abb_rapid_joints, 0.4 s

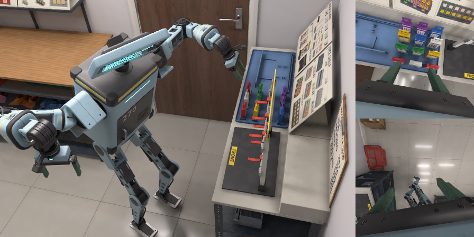R joints 60 128 -20 114 127 -103 62, 219 -509 434, 0 -1 -100, -82 -57 1, 110. L joints 125 108 -103 126 69 -72 40, 368 541 215, 48 17 -86, 32 -95 0, 70. Torso joints 473. Base. Camera 1101 -842 1448, -47 53 -70, 80 59 -10
T_ROB_R: MoveAbsJ [60.4,128.1,-20.0,113.8,127.0,-103.1,62.3], vmax, fine, tool0;
T_ROB_R: g_MoveTo 110.0;
T_ROB_L: MoveAbsJ [125.0,107.8,-103.3,126.2,68.5,-71.9,39.7], vmax, fine, tool0;
T_ROB_L: g_MoveTo 70.3;
Set_torso [472.9];
Set_base [0.0,0.0,0.0];

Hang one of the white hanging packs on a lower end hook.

T_ROB_R: MoveAbsJ [60.2,128.2,-19.6,114.0,127.1,-103.0,62.6], vmax, fine, tool0;
T_ROB_L: MoveAbsJ [124.9,107.8,-103.4,125.9,68.6,-71.6,39.4], vmax, fine, tool0;
Set_base [-7.1,-24.9,0.7];
